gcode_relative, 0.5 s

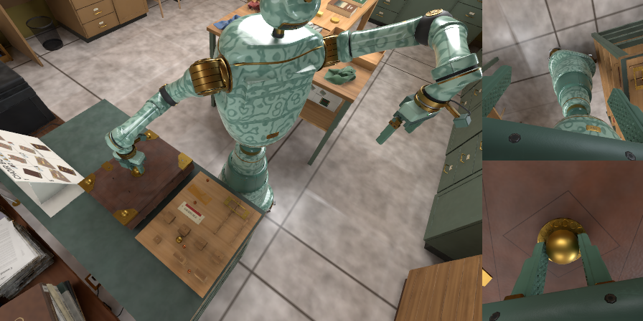R 10 -571 103, 0 0 -100, 66 75 0, 35. L 444 194 508, 1 0 -100, 0 -100 0, 110. Base. Camera 638 -447 1008, -46 29 -84, 41 91 8

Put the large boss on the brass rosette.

T1 G91 G1 X0.1 Y0.1 Z-0.3 A0.2 B0.1 C-36.2 S25.1
